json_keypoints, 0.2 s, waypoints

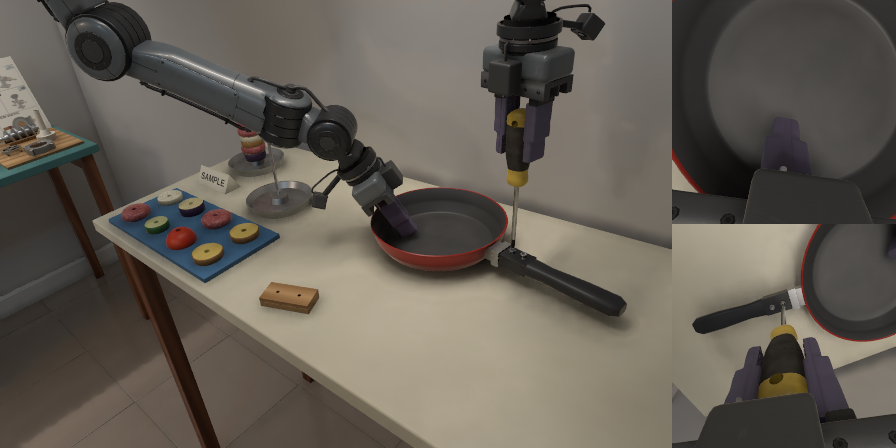R 494 -289 207, 0 0 -100, 4 100 0, 33. L 455 -103 21, 39 -33 -86, -65 -76 0, 0. Base. Camera -15 -672 475, 43 74 -51, 82 -56 -12
{"right": {"points": [494.1, -289.3, 327.5, 492.6, -315.6, 207.5, 494.8, -262.7, 207.5]}, "left": {"points": [408.1, -63.1, 124.5, 448.5, -110.4, 21.4, 461.5, -95.1, 21.4]}, "base": [0.0, 0.0, 0.000]}

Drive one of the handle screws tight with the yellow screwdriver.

{"right": {"points": [494.0, -290.3, 327.7, 503.0, -309.7, 207.7, 484.4, -271.0, 207.8]}, "left": {"points": [406.4, -61.8, 119.1, 446.2, -108.5, 15.4, 459.1, -93.2, 15.5]}, "base": [-0.2, 0.2, 0.000]}
